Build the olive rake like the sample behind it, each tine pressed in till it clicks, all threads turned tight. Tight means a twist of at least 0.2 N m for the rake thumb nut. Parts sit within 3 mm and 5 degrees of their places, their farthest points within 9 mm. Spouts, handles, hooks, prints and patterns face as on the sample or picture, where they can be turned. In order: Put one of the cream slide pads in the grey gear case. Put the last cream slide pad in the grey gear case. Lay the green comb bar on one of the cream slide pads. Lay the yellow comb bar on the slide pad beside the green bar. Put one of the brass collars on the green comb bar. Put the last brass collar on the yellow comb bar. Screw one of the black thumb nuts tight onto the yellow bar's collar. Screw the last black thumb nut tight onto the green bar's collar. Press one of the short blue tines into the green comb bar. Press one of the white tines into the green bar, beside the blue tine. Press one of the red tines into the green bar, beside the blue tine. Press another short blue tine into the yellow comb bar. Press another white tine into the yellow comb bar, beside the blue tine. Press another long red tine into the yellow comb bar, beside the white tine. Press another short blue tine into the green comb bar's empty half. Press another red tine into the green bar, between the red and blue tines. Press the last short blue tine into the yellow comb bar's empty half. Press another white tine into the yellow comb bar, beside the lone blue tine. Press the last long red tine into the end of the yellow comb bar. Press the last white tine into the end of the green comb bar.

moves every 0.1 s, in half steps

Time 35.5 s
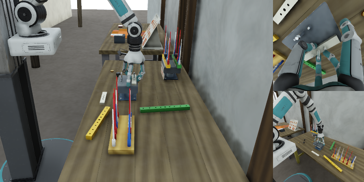C526 R498617535500600499600500501028t500480647i589471645m513518646r487519646l411471645e433476541

Rm501501500r499501500
Rt500494500i502500499m504504500r496504500l498500499
Rt500490500i512496493m504505500r496505500l488496493
Rt500490500i517494489l483494489
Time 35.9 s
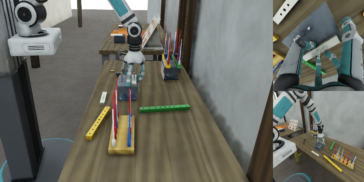C526 R498617535500600500600500501037t500475646i593470644m516522646r484522646l407470644e433476541

Rt500492500i517494488r499501500l483494488
Rt500499500i512496491l488496491
Rt500502500i508498493m499500500r501499500l492498493
Rt500508498i502500499m497496498r503496498l498500499
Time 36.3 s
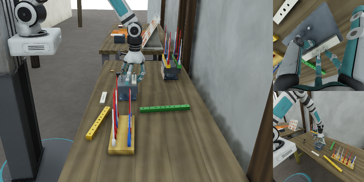C526 R498617535500600500600500501042t500471646i611464631m517524646r483523646l389464631e433476541

R498496500t500512495i495502504m494491496r506492496l505502504
R498494500m494491496
R500490498t500495502i502499498m502503502r498504502l498499498
R498484498i505498496l495498496
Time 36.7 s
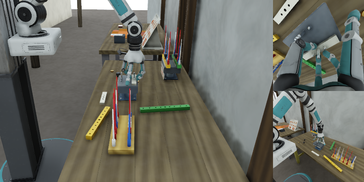C526 R498616535500600499600500501031t500476644i607465635m514519645r486519645l393465635e432476541

R498478498
R498468500i504499496r498502501l496499496
R500458500i503499497l497499497
R500458500
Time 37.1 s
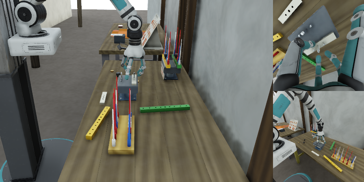C526 R498609535500600499600500501040t500471646i612464630m517523646r484523646l388464630e429472541

R498464498
R498476498
hold
hold
hold
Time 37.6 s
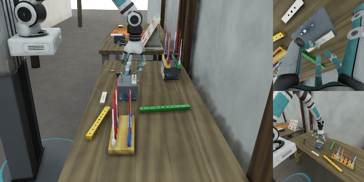C526 R498605535500600499600500501040t500471646i612463629m517523646r484523646l388463629e426470541

R498480500t500498500m502502500r498502500
R496462498
R479462494
R459472490
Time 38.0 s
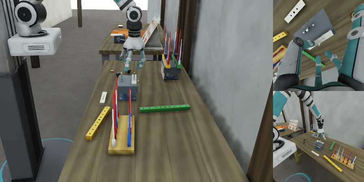C526 R497600535500600499600500501044t500470646i612463629m518524646r482524646l388463629e422467541

R432488485r500501500
R412504481
R401516478
R401528478
